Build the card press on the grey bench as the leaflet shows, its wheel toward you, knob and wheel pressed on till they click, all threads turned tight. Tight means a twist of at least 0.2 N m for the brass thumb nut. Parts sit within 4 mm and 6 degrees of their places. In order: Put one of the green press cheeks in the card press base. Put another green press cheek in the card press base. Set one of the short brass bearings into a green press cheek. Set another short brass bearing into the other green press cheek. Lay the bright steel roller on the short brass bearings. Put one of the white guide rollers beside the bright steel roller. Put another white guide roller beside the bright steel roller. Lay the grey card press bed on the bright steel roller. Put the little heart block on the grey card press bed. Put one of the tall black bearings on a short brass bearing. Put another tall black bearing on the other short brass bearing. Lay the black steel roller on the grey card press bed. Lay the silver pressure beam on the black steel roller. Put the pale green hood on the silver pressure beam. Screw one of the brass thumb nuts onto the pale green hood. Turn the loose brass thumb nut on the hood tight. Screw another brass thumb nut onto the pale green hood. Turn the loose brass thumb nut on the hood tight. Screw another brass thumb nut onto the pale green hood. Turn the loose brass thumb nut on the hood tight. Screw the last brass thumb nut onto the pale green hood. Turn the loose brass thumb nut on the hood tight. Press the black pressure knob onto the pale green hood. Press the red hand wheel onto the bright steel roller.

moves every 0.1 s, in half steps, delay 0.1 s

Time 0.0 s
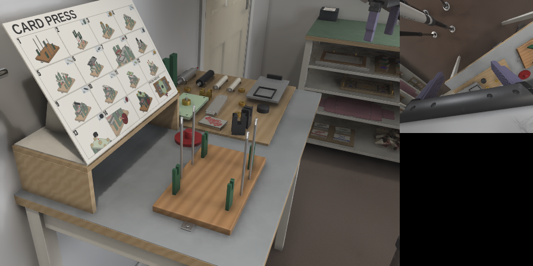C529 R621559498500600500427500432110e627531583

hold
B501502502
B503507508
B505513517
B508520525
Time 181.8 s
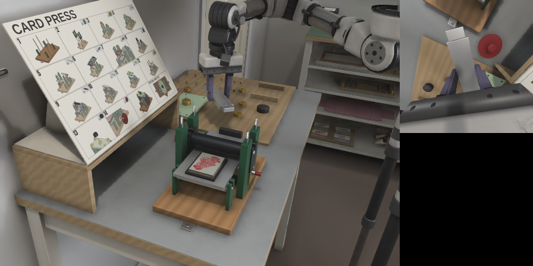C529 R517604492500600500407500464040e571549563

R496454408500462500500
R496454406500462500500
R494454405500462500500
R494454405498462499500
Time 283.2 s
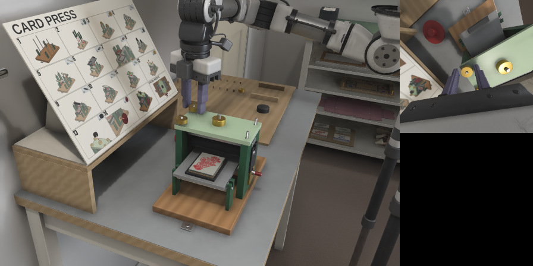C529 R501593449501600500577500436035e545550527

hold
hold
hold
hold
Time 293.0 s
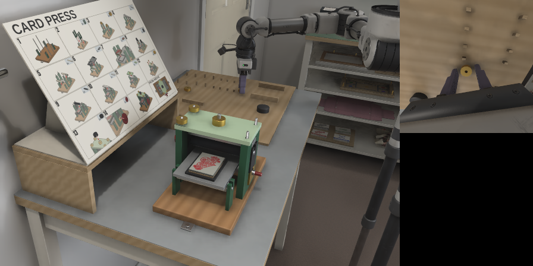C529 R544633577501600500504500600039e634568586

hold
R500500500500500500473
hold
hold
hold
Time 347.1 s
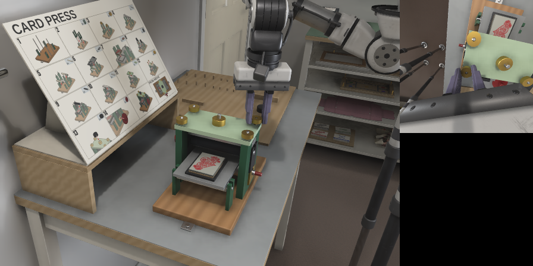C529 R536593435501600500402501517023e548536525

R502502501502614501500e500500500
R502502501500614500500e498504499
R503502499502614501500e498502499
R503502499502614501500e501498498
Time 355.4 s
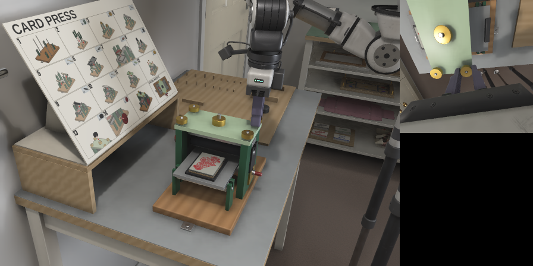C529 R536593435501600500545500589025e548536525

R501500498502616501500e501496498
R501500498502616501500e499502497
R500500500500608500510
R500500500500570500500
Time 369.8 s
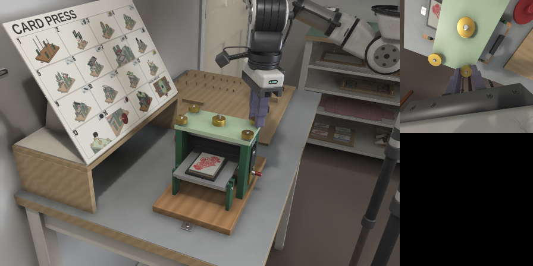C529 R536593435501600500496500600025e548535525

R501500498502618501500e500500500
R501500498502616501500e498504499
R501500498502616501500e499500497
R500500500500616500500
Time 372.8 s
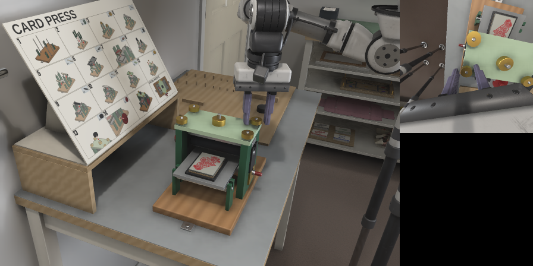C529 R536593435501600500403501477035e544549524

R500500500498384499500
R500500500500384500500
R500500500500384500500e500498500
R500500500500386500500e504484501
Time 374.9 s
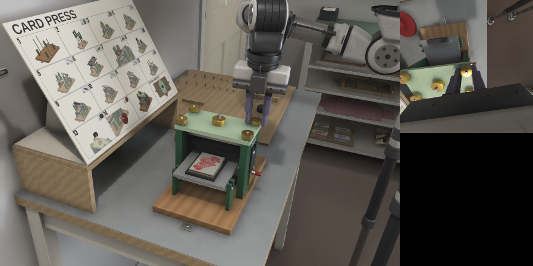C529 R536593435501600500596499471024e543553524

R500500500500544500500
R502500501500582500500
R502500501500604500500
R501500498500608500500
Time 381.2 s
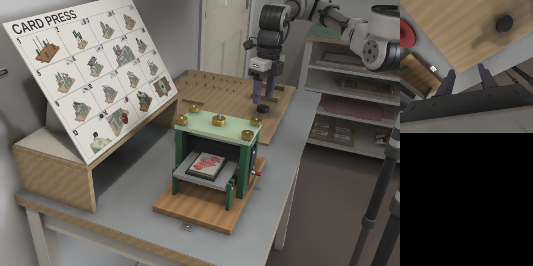C529 R551610505500600499566500575054e603556582

R515524562502492501500
R515524562500492500500
R515524562500492500500
R513524561500492500500
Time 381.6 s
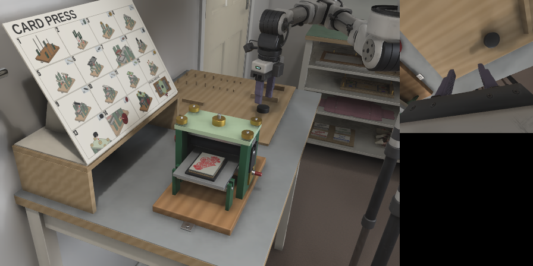C529 R554615518500600500561500579054e618560585

R513524560500492500500
R515524562500492500500
R515524562502492501500
R514522558502492501500
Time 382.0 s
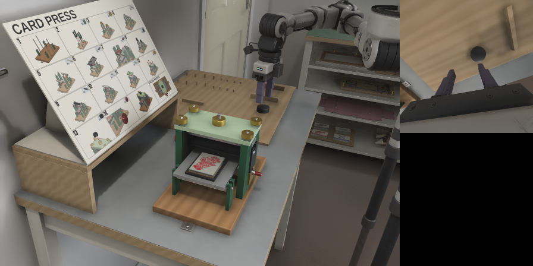C529 R557620531500600499556500583054e631564586

R509514535e530514498
R502504513500498500500
hold
hold
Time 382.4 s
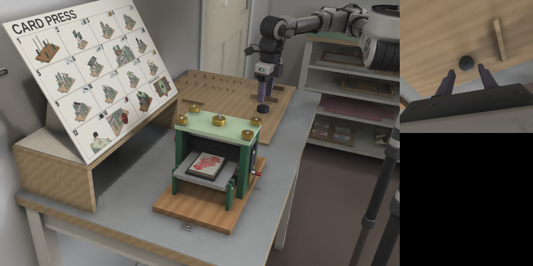C529 R558623537500600500553500585054e636565586

hold
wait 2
R500526500
R502550501
R502554501
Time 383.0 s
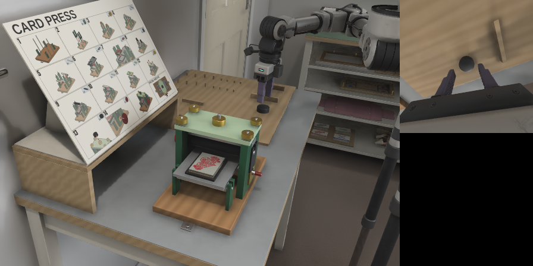C529 R558626537500600500553500584054e636568586

R500540500
R500522500500500500500
hold
R500500500
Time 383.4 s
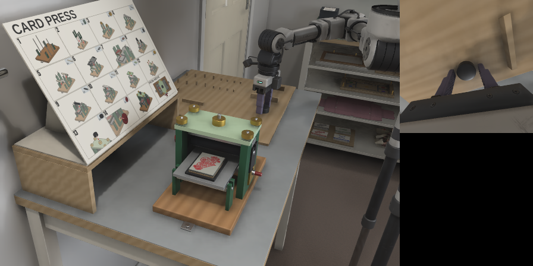C529 R558633537500600500553500585054e636570585

R500500500500500500475
hold
hold
hold
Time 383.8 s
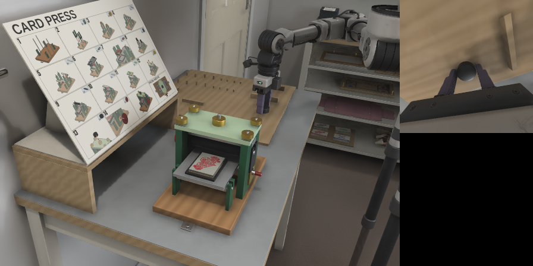C529 R558633537500600500553500585041e636570586

hold
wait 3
R500480500
R498460495
R488444473
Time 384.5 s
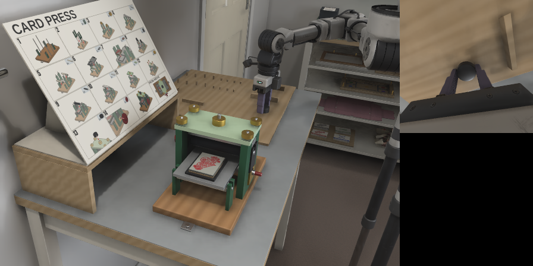C529 R558631537500600500554500584040e635568586

R476440445500498500500
R466446425500496500500
R462456413500496500500
R461462410500496500500e387480485
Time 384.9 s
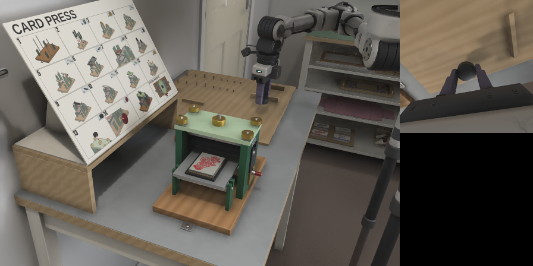C529 R553619525500600500552500585040e618562585

R461462410500496500500e389482479
R462462409500494500500
R462462409
R460462408500496500500
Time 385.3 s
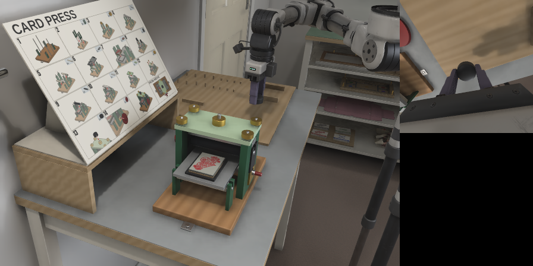C529 R545611506501600501549499587040e595556579

R459462410498496499500
R461460410497496501500
R462460409499496502500
R462462409499496502500e416476429
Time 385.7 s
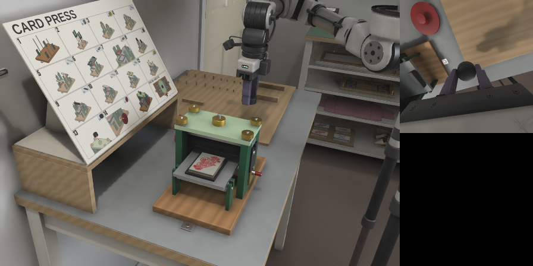C529 R537603487501600500547500588040e575549567

R460462408500494500500e422480427
R459462410
R461460410500496500500
R461462410499496502500
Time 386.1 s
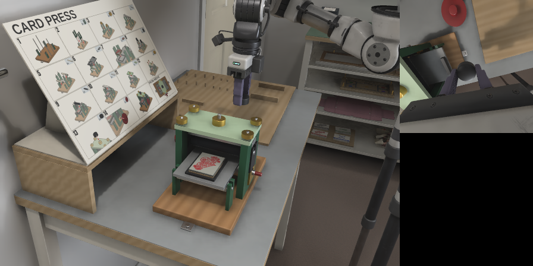C529 R529595468501600501544499590040e559544550

R461462410499496502500
R460462408497496501500
R462460409497494501500
R462462413e463488409
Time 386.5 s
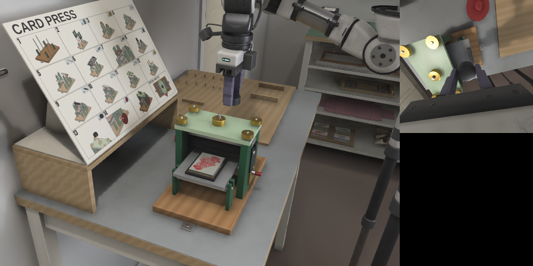C529 R521587449501600500541499591040e550539532

R466470421500496500500
R476498447
R488522475
R496524494499500502500
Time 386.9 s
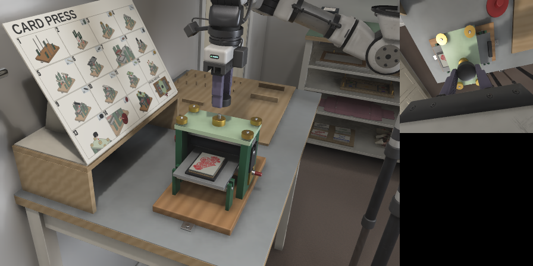C529 R515584435501600501539499592040e545539519

hold
hold
hold
hold
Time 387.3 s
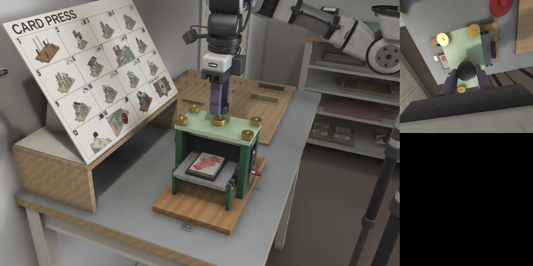C529 R515586434500600500539499592040e545540519

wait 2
R500506500
R502512501498498499500
R502516501
R500516500
R500510500
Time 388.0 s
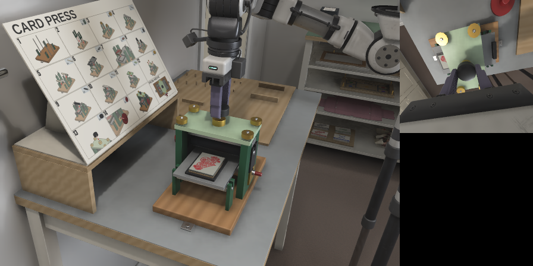C529 R515588435501600500538500593040e545541520

hold
R500500500
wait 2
R500508500
R500516500
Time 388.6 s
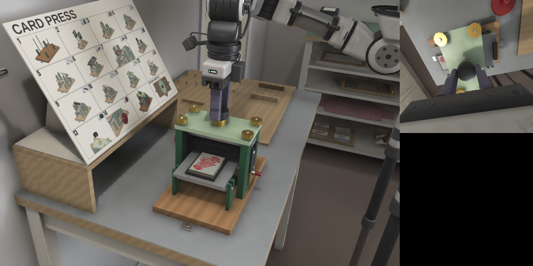C529 R515589434501600500538500593040e545542520

R500522500
R500526500
R500526500
hold
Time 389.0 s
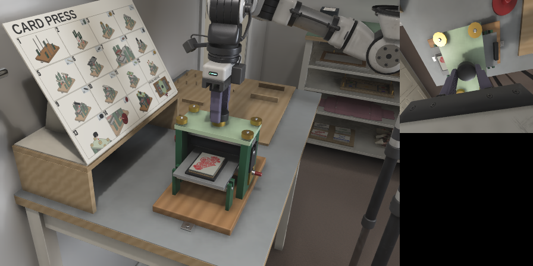C529 R515590434500600500538500593040e545542520

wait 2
R500518500
R500510500
R500502500
R500494500
hold
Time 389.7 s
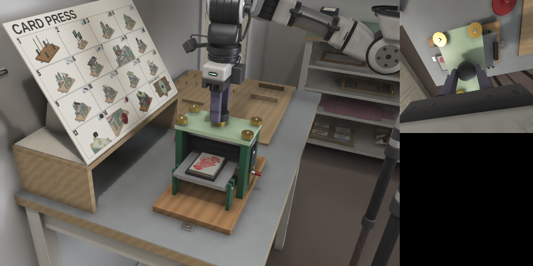C529 R515590434500600500538500593040e545542521

hold
R500494500500500500515
hold
hold
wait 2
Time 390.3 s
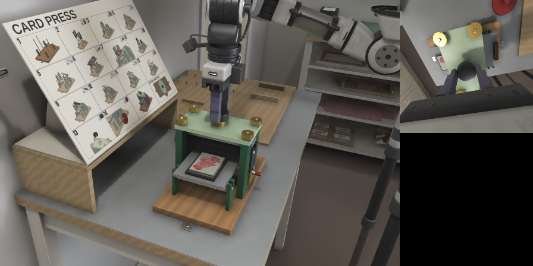C529 R515590434500600499538500592055e545541520

hold
R500498500
R500482500
R499466504500498500496
R493458521502490507500
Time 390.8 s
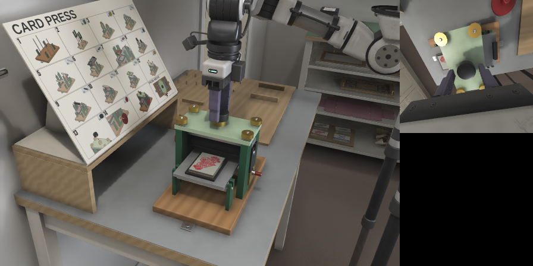C529 R515587435500600500538500593055e545540520

R485462544504482514493
R481482557504476518500
R479506562504472520496
R478520564504470520500
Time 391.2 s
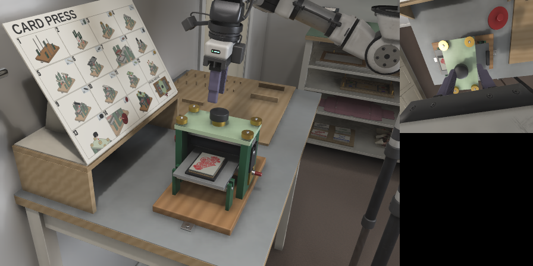C529 R512581443490600501525502597044e549537529

R476520564504470520497
R477520562501472522500
R479520562501472522500
R479520562501472522500e535532569
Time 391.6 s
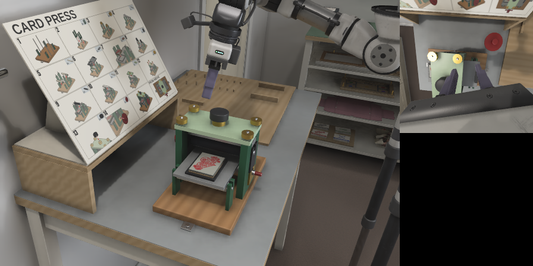C529 R507585457475597498503503600041e556540544

R477520560499470521500e540534569
R477520560497470520500e547536571
R479520561497472522497e554540571
R479522561495472521500e557548568
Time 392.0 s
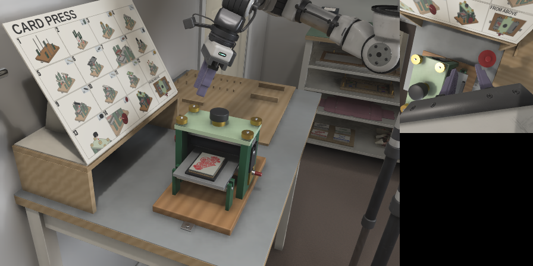C529 R502590469461592491481502598041e566548558

R480526559495472520500e558556564
R481538557495472520500
R483550551495474520500
R486560540495480513500
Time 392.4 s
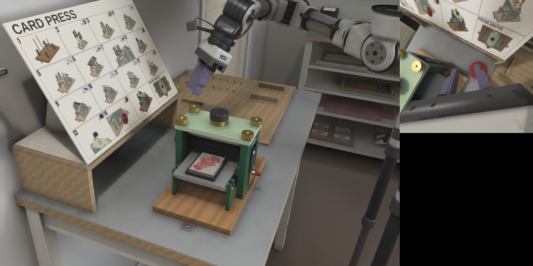C529 R498596481451585478462501592038e578561571

R491566526497486509500
R495568513
R498566506
R499564502
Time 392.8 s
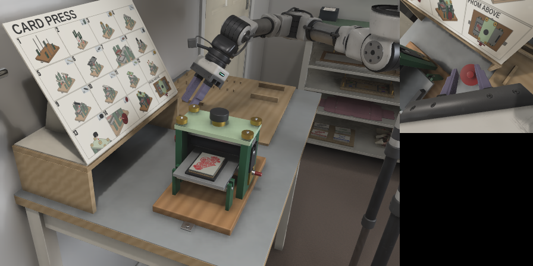C529 R496610486448581472454501589038e583571574

R499562502500500500500
R502538501
R502514501
hold
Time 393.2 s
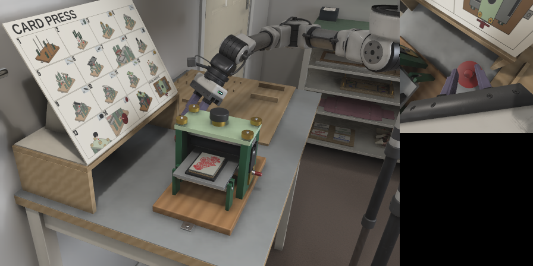C529 R496620486448581472454501589038e584576574

hold
hold
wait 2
R500520500
R500538500
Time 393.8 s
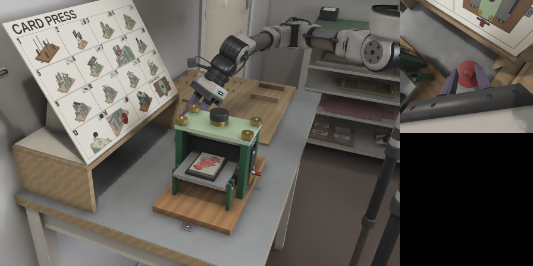C529 R496620486448581472454501589038e584577574

R501546498
R500540500
R500534500
R500526500
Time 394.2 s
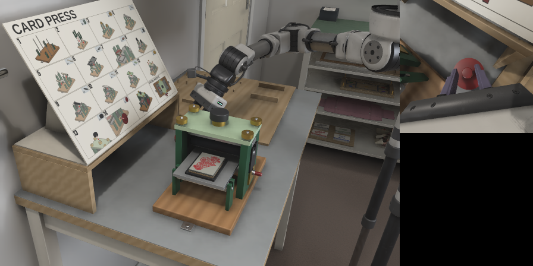C529 R496629486448581472454501589038e585582573

R500514500
hold
hold
R500500500500500500474
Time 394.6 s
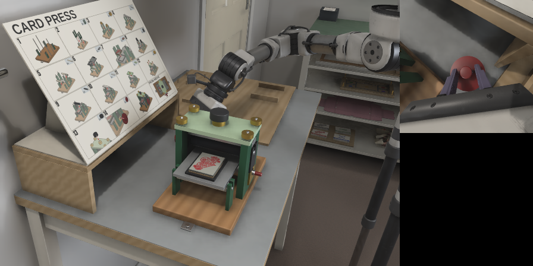C529 R496632486448581472454501589038e585583573

hold
hold
hold
hold
hold
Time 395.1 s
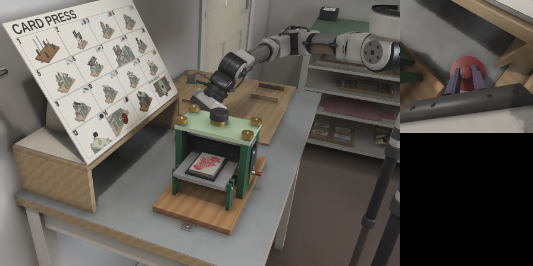C529 R496632486448581472454501589025e585583573

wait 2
R501478498
R504458499500498500500
R522442497506490496500
R542442493513480492500
